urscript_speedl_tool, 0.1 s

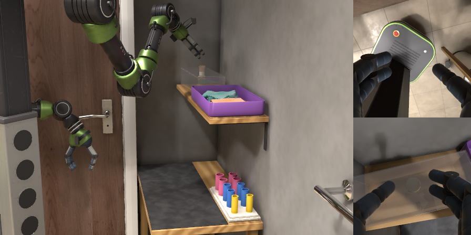R 93 201 1929, 67 74 4, 6 0 -100, 46, tips 0 -32 145, 12 31 147, -12 31 147. L -372 625 1704, 0 100 0, 98 0 -18, 56, tips 0 37 145, 12 -36 147, -12 -36 146. Base. Camera 1480, 0 24 97, 100 0 0

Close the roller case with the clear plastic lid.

speedl(in_tool([-0.004, -0.009, 0.032, -0.25, -0.29, 0.28]), a=5) # right
rq_move(163) # right
set_thumb([0.000, 0.000, 0.000]) # right
set_index([0.000, 0.000, 0.000]) # right
set_middle([0.000, 0.000, 0.000]) # right
speedl(in_tool([0.000, 0.000, 0.000, 0.00, 0.00, 0.00]), a=5) # left
rq_move(143) # left
set_thumb([0.000, 0.000, 0.000]) # left
set_index([0.000, 0.000, 0.000]) # left
set_middle([0.000, 0.000, 0.000]) # left
set_base([0.000, 0.000, 0.00])
